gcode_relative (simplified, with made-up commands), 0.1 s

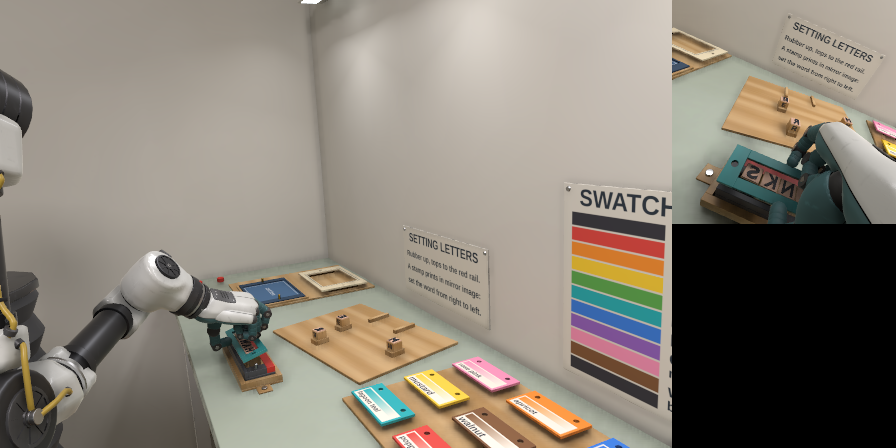R 349 -342 44, 36 -2 -93, 47 -86 19, 24, tips 16 20 106, 17 73 108, 6 44 68, -10 42 60, -21 40 54. Base. Camera -500 -644 409, 97 14 -18, 12 -99 -7

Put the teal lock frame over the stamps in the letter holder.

G91 G1 X-0.8 Y-0.6 Z-0.4 A0.0 B-0.3 C0.0 S21.4
